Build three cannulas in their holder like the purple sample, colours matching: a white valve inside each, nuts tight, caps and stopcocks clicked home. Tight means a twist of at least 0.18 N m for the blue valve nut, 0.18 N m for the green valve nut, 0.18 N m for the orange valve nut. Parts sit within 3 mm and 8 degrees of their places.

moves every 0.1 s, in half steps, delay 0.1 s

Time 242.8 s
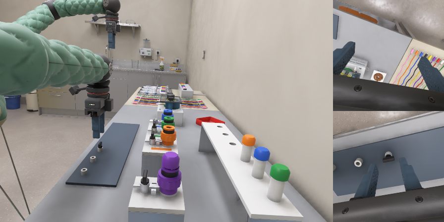C515 R448571409500600500499500600038e435503284 L423496543500600500487500599110e311443602

R504542498500502500500
R500522498
R498506500
hold
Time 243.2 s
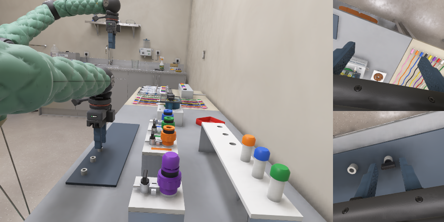C515 R448578409500600500500500600038e435507284 L423497543500600500487500599110e311443602

hold
R498498498500500500462
hold
hold
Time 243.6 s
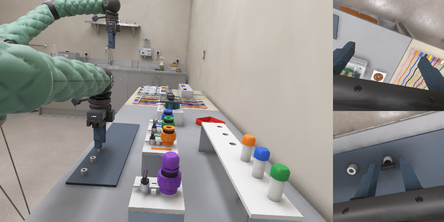C515 R448578409500600500500500600030e435507284 L423497543500600500487500599110e311443602

hold
R498494498
R500476498
R504454498
R524438498e503470506
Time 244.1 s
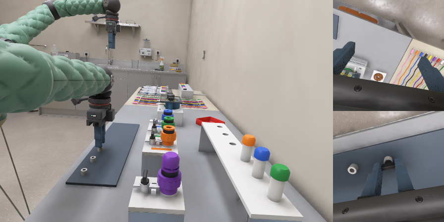C515 R448575409500600500500500600023e435505284 L423497543500600500487500599110e311443602

R546434500e505468508
R566432502e507466513
R579432503
R587432503
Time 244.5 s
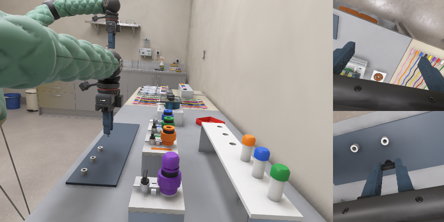C515 R457563409499600500500500600023e435499285 L423497543500600500487500599110e311444602

R588438500
R590442500
R591444502e519478532
R585458503e521482536
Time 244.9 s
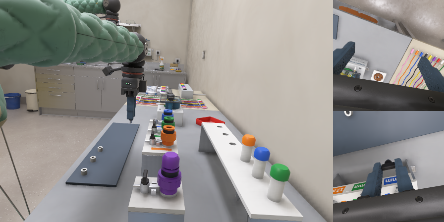C515 R476550410499600500500500600023e437494290 L423497543500600500487500599110e311444602

R578470501e521492536
R556494501e516502527
R534508499e512510517
R514510499
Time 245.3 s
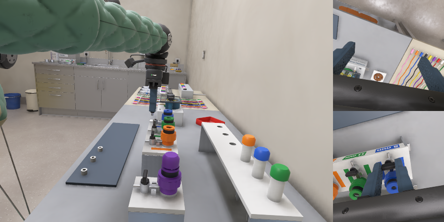C515 R493545411499600500500500600023e441492295 L423497543500600500487500599110e311443602

hold
hold
hold
hold
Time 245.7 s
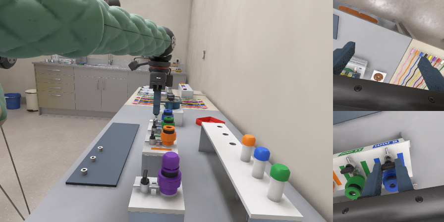C515 R494546411500600500500500600023e441492296 L423496543500600500487500599110e310443602

hold
R498500496
R496502496
R496506498
R496508498
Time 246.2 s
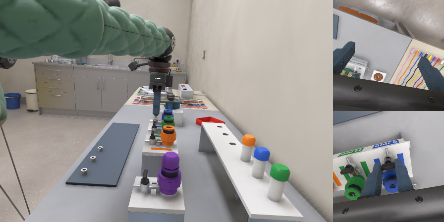C515 R494547411500600500500500600023e441492296 L423497543500600500487500599110e311443602

R498510498
R498510498
R498510498
R498508498
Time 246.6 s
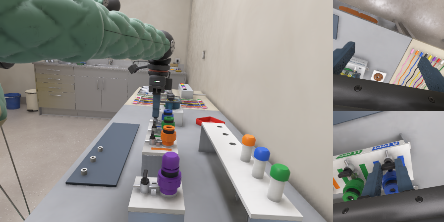C515 R493549411500600500500500600023e441494296 L423497543500600500487500599110e311443602

R498508496
R498514496
R498518496500502500500
R500524498
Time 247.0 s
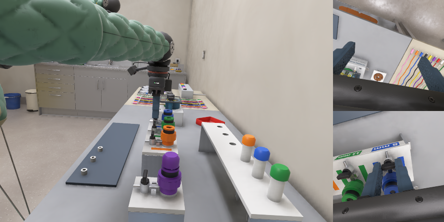C515 R493550411500600500500500600023e441494295 L423496543500600500487500599110e311443602

R500528498
R498530498
R498534498
hold
